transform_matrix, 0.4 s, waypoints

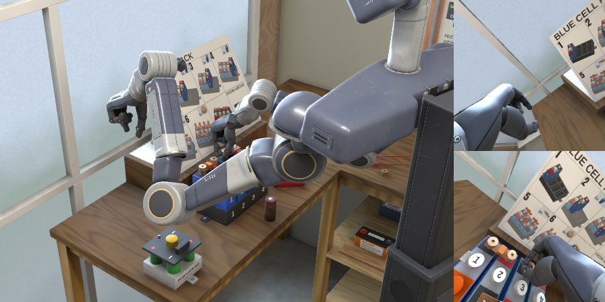R 565 42 145, 0 1 -100, 95 30 0, 0, tips 19 38 123, 19 55 124, 7 45 69, -10 42 61, -22 41 56. L 546 335 324, 0 0 -100, -97 -26 0, 14, tips 15 -26 125, 15 -67 125, 6 -44 74, -10 -40 66, -22 -39 59. Base. Camera -665 955 1085, 68 -51 -52, -60 -80 1
right matrix: -0.297 0.955 -0.004 0.565 0.955 0.297 0.008 0.042 0.009 -0.002 -1.000 0.145; gripper: 0.000; thumb: 0.019 0.038 0.123; index: 0.019 0.055 0.124; middle: 0.007 0.045 0.069; ring: -0.010 0.042 0.061; little: -0.022 0.041 0.056
left matrix: 0.260 -0.966 0.005 0.546 -0.966 -0.260 0.000 0.335 0.002 -0.005 -1.000 0.324; gripper: 0.014; thumb: 0.015 -0.026 0.125; index: 0.015 -0.067 0.125; middle: 0.006 -0.044 0.074; ring: -0.010 -0.040 0.066; little: -0.022 -0.039 0.059
base: 0.000 0.000 0.000

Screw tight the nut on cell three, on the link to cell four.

right matrix: -0.288 0.958 -0.004 0.568 0.958 0.288 0.001 0.036 0.002 -0.003 -1.000 0.145; gripper: 0.004; thumb: 0.018 0.030 0.124; index: 0.015 0.062 0.125
left matrix: 0.260 -0.966 0.004 0.547 -0.966 -0.260 0.001 0.334 0.000 -0.005 -1.000 0.324; thumb: 0.016 -0.026 0.125; little: -0.021 -0.039 0.059
